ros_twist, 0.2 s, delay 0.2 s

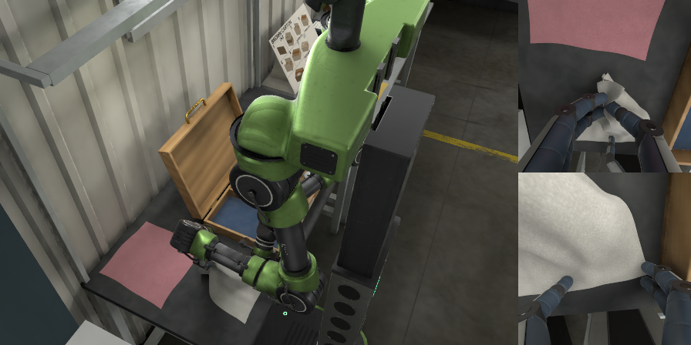R 174 54 18, 0 -2 -100, 1 -100 2, 95, tips 0 -54 145, 12 59 147, -12 59 146. L 328 144 101, 0 0 -100, 1 -100 0, 0, tips 0 9 146, 12 -5 148, -12 -6 147. Base. Camera -185 785 1357, 31 -61 -73, -89 -45 0

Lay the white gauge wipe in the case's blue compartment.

right_twist: {linear: {x: -0.001, y: 0.019, z: 0.003}, angular: {x: 0.00, y: 0.00, z: 0.00}}
right_gripper: {position: 0.126}
right_thumb: {thumb_x: 0.000, thumb_y: -0.012, thumb_z: -0.001}
right_index: {index_x: 0.000, index_y: -0.067, index_z: 0.045}
right_middle: {middle_x: 0.000, middle_y: -0.040, middle_z: 0.024}
left_twist: {linear: {x: 0.000, y: 0.003, z: -0.001}, angular: {x: 0.00, y: 0.00, z: 0.00}}
left_gripper: {position: 0.000}
left_thumb: {thumb_x: 0.000, thumb_y: 0.000, thumb_z: 0.000}
left_index: {index_x: 0.000, index_y: 0.000, index_z: 0.000}
left_middle: {middle_x: 0.000, middle_y: 0.000, middle_z: 0.000}
cmd_vel: {linear: {x: 0.000, y: 0.002}, angular: {z: 0.00}}
